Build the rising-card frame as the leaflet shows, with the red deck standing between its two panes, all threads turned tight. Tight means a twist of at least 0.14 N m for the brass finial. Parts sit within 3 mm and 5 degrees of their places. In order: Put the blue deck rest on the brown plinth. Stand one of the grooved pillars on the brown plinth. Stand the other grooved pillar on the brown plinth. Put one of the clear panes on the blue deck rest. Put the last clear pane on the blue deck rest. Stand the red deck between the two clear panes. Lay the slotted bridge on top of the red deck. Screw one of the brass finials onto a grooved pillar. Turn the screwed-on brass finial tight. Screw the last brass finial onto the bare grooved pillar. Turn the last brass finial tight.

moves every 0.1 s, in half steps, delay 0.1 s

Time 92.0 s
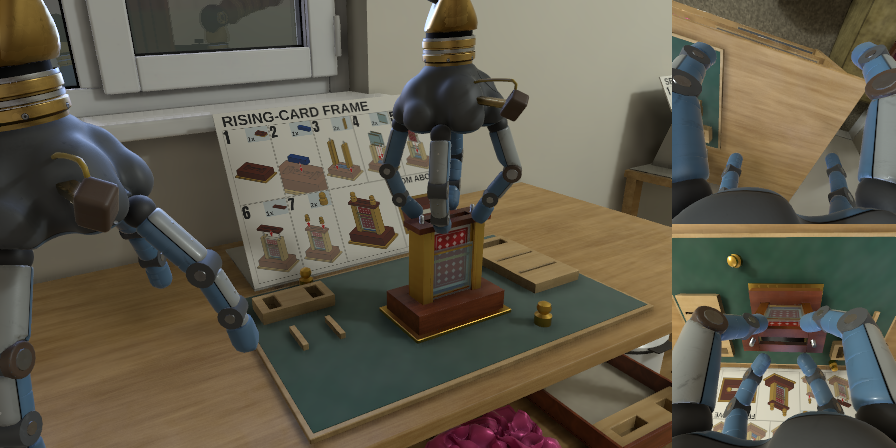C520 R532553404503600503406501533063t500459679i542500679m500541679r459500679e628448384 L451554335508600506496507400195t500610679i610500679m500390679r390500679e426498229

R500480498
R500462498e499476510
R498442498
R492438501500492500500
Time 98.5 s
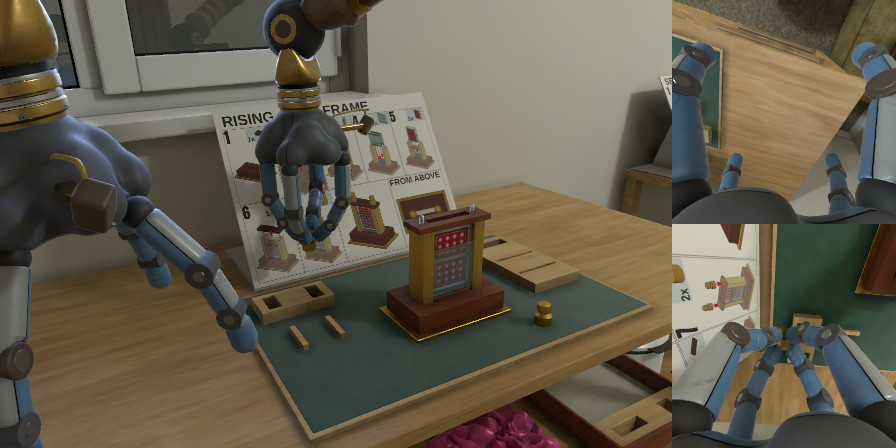C520 R486565425500600501480501402014t500483678i516500679m500517679r483500679e573446389 L451555335508599506496507400195t500610679i610500679m500390679r390500679e426498229

R579442447498420498500e586448524
R579444445496416498500e585446518
R581444443496414498500e581446513
R581444443496414498500e577444509
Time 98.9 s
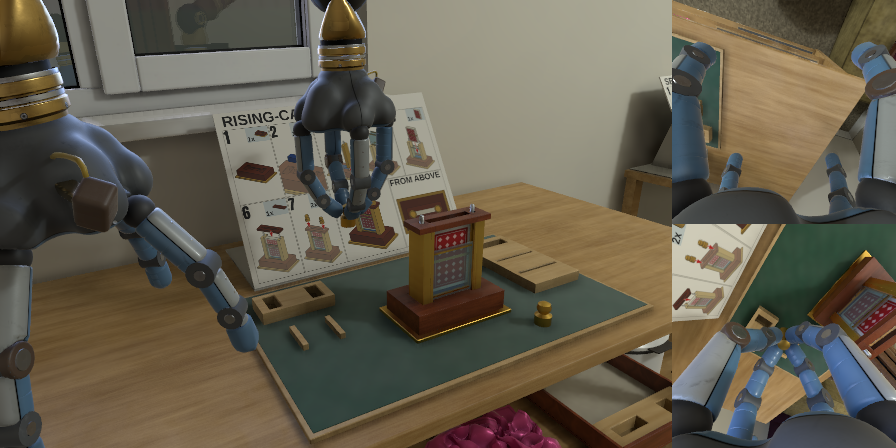C520 R502552414500600502538502407013t500483678i516500679m500517679r483500679e594433395 L451554335508599506496507400195t500610679i610500679m500390679r390500679e426498228

R579444445496416498500e572442504
R570456450496426498500e558450501
R555472460496442498500e540464499
R537494474496462498500e520486498
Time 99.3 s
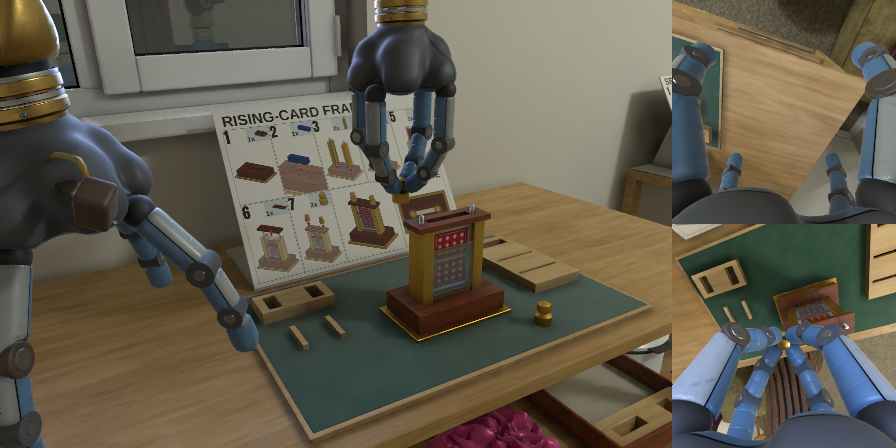C520 R519541403500600501584501446013t500483678i516500679m500516679r483500679e611420396 L451554335508599506496507400195t500610679i610500679m500390679r390500679e426498229

R516512488498482500500e504506498
R504518496
R500514498
R500508496
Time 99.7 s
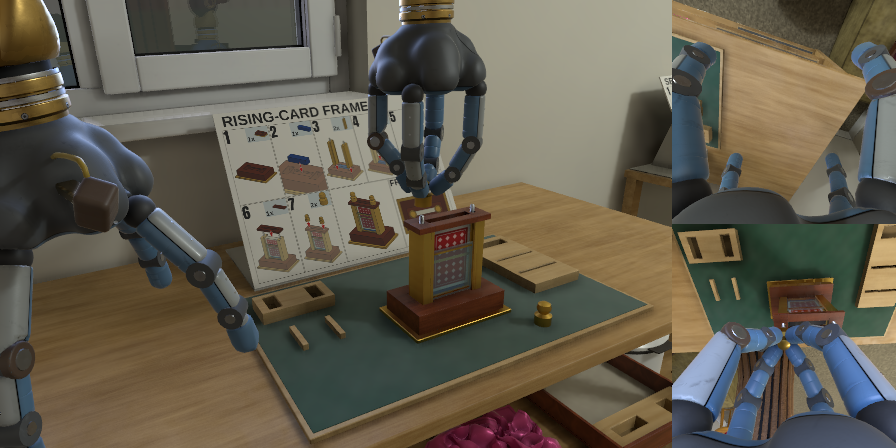C520 R524542400500600500593500462013t500483678i516500679m500517679r483500679e615419395 L451554335508600506496507400195t500610679i610500679m500390679r390500679e426498229

Ri487502493
Rm499488493
hold
hold
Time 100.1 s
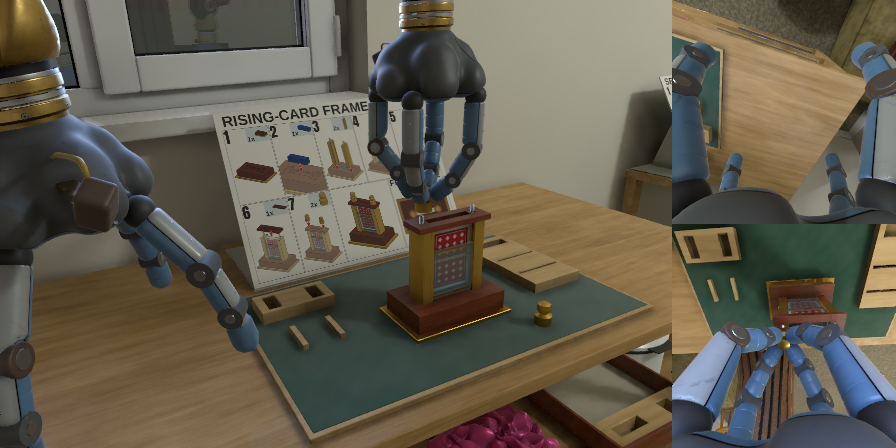C520 R524543399500600500592500462013t500483678i516500679m500517679r483500679e614420395 L451554335508600506496507400195t500610679i610500679m500390679r390500679e426498229

hold
hold
R498498498
hold
hold
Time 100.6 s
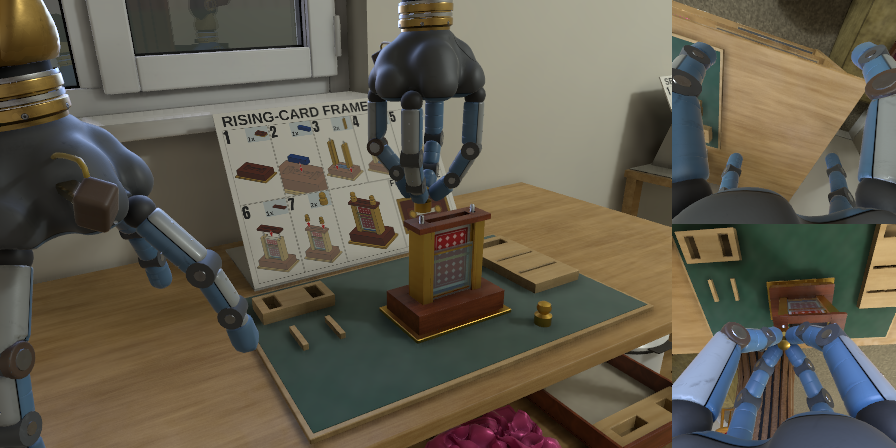C520 R524543399500600500592500462013t500483678i516500679m500517679r483500679e614420395 L451554335508600506496507400195t500610679i610500679m500390679r390500679e426498229

R500498498
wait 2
R500500498
R500502498
R498504498
R498508498
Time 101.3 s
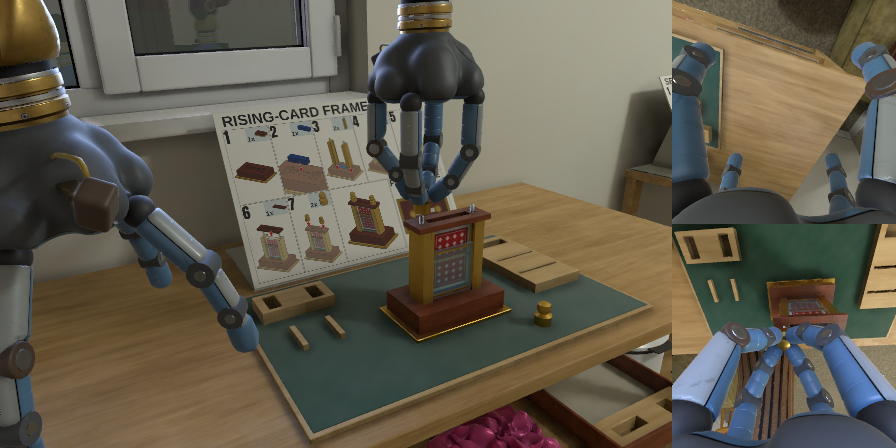C520 R524544400500600500592500462013t500483678i516500679m500517679r483500679e614421395 L451554335508600506496507400195t500610679i610500679m500390679r390500679e426498229

R500510498
R500510498
R500506498
R500502498
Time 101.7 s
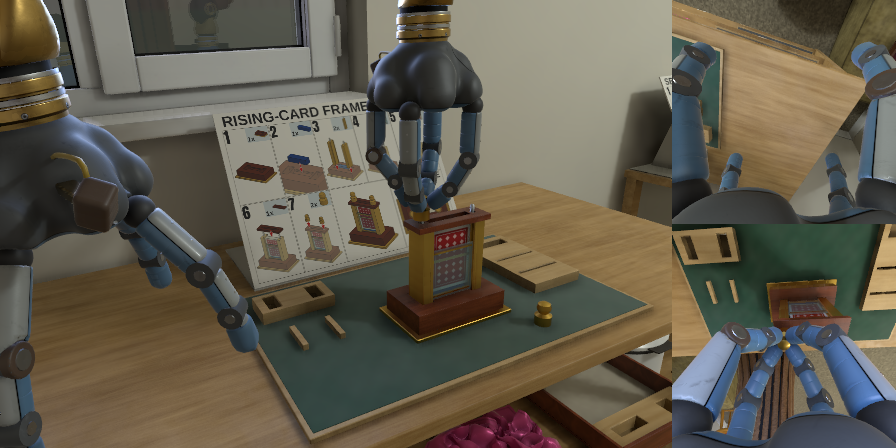C520 R523547400500600500592500462013t500483678i516500679m500517679r483500679e613423395 L451554335508600506496507400195t500610679i610500679m500390679r390500679e426498229

R500500498
hold
hold
R500500498500540500500t500508496i486501492m499487493r514500492
R500500498500580500500e507524495
